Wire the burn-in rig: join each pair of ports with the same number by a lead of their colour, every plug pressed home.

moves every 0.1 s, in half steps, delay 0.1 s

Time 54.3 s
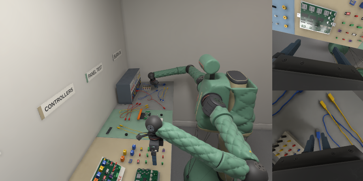C524 R549738788529591530573500431024e659681780 L514690433500600500520500598110e622684391

hold
R502508501500506500500
R501518503500510500500
R502528501500512500500
R500532500500510500500
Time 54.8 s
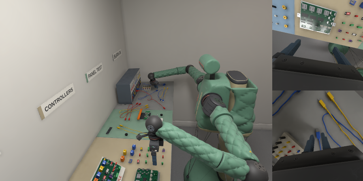C524 R549741788531591529569500428024e658682780 L514690433500600500520500598110e622684391

R500530500500506500500
R502526501
R503518499
R503512499
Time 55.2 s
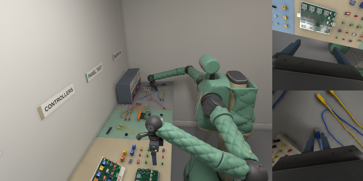C524 R549747789532590528566499425024e657683780 L514690433500600500520500598110e622684391

R501506498
R502502501
R502500501
hold
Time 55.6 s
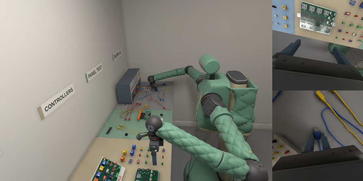C524 R549749788532591528566499425024e656683780 L514690433500600500520500598110e622684391

R501498498502500501476
hold
hold
hold
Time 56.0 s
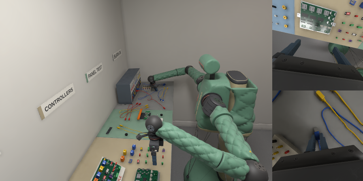C524 R549749788532590528566500425015e657683780 L514690433500600500520500598110e622684391

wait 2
R502480501
R502458501
R498430499499496502500
R495414497498488499500
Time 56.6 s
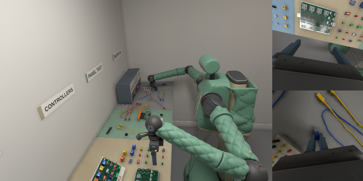C524 R549744788531591529567500425015e657682780 L514690433500600500520500598110e622684391

R487416494500476500500
R480432491500468500500
R478454490500462500500
R475466490500460500500
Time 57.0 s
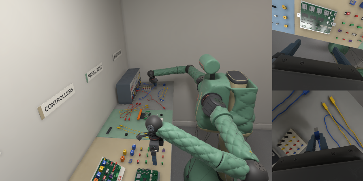C524 R545728787526591533579500439015e657680780 L514690433500600500520500598110e622684391

R476472489500460500500
R476472489500460500500
R478472490500460500500
R476470489500460500500
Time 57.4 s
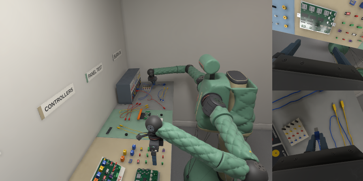C524 R540722785515591540594500465015e657680780 L514690433500600500520500598110e622684391

R475470488500460500500e492492502
R475472490500460500500
R475472490502460501500
R477472487499462502500
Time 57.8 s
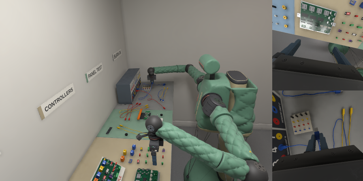C524 R534717783503591542600499494015e657678780 L514690433500600500520500598110e622684391

R476470486499462502500
R475472488500462500500
R475474488500460500500
R474474485500460500500
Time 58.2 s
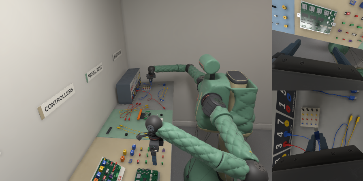C524 R528711780491591541597500523015e657678780 L514690433500600500520500598110e622684391

R474476485502460501500
R472478484500460500500
R472480484499460502500
R471482483499460502500
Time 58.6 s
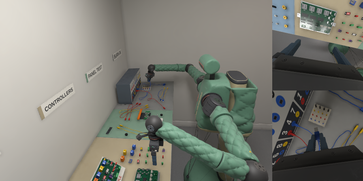C524 R522707776479591537587500550015e656677780 L514690433500600500520500598110e622684391

R469482481500460500500
R469484481500460500500
R469484481500460500500
R472484481499462502500
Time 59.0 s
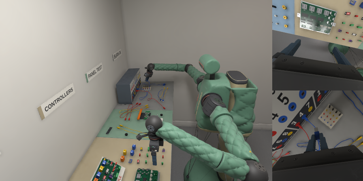C524 R515703773469591529568500573015e654678780 L514690433500600500520500598110e622684391

R471484478499460502500e480494501
R470484480500460500500
R469484481502462501500
R467490480500462500500
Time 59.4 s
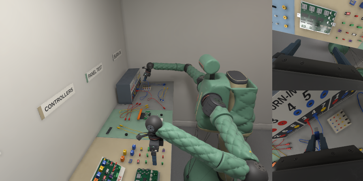C524 R508700768462591519544500590015e650677780 L514690433500600500520500598110e622684391

R462502484500466500500
R458516491499472502500
R458528498499482502500
R463532504500492500500
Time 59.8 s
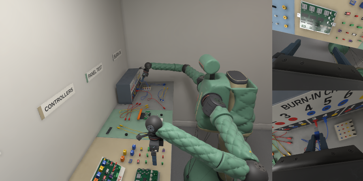C524 R500702765458590509522500598015e644679779 L514690433500600500520500598110e622684391

R473526504
R488516504
R496506502
hold
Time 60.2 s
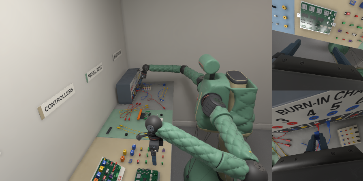C524 R494708766459591509520500598015e641680779 L514690433500600500520500598110e622684391

hold
hold
R492498502
R483498503
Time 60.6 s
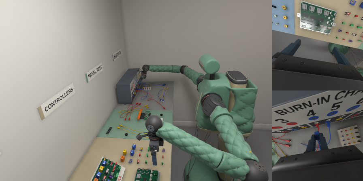C524 R494708766458591509520500598015e640680779 L514690433500600500520500598110e622684391

R475498505
R473496508
R477496506
R486496503
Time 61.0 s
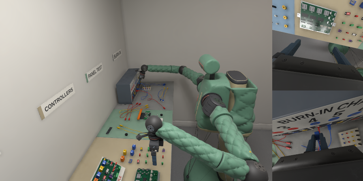C524 R488708767459591509520500598015e634681778 L514690433500600500520500598110e622684391

R493496503
R493496503
R491498503
R492498502
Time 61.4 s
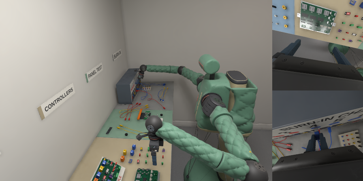C524 R486708768458591509520500598015e632682778 L514690433500600500520500598110e622684391

hold
hold
hold
hold
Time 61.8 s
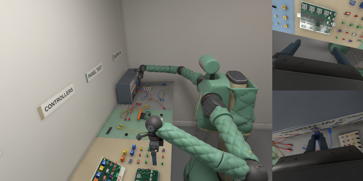C524 R485708768459591509521500598015e631682778 L514690433500600500520500598110e622684391

R492500502501500503500
R483500503
R479502505501498506500
R477504506502498508500
R482504505502500508500
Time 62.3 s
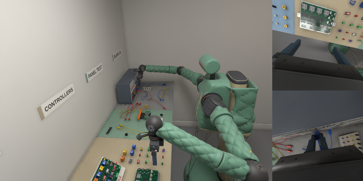C524 R483708768458590509520500598015e630682777 L514690433500600500520500598110e622684391

hold
R492502504501500503500
R502500501500500500500
R502498501500500500500
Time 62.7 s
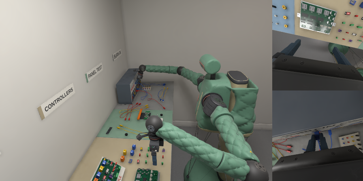C524 R483708768458590509520500598015e629682777 L514690433500600500520500598110e622684391

Re496494499
hold
hold
R500500500499500502510
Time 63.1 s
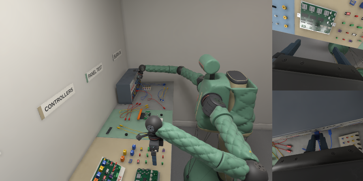C524 R483708768459591509520500598015e630681777 L514690433500600500520500598110e622684391

R500500500499500502509
hold
hold
R504494501
